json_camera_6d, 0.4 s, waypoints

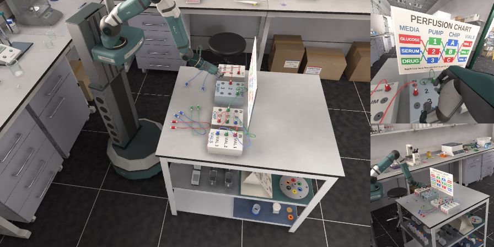R 196 -295 1565, 51 25 82, 67 48 -56, 30, tips 16 15 109, 16 77 109, 7 43 74. Base. Camera 1173, -5 -65 -76
{"arm": {"position": [0.196, -0.295, 1.565], "rotation": [0.540, -0.838, -0.077, 0.672, 0.484, -0.560], "gripper": 0.030, "thumb": [0.016, 0.015, 0.109], "index": [0.016, 0.077, 0.109], "middle": [0.007, 0.043, 0.074]}, "base": [0.000, 0.000, 0.000]}

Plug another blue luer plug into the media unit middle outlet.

{"arm": {"position": [0.147, -0.310, 1.594], "rotation": [0.466, -0.859, 0.210, 0.820, 0.330, -0.467], "gripper": 0.017, "thumb": [0.016, 0.024, 0.106], "index": [0.017, 0.068, 0.107], "middle": [0.007, 0.044, 0.073]}, "base": [0.000, 0.000, 0.000]}
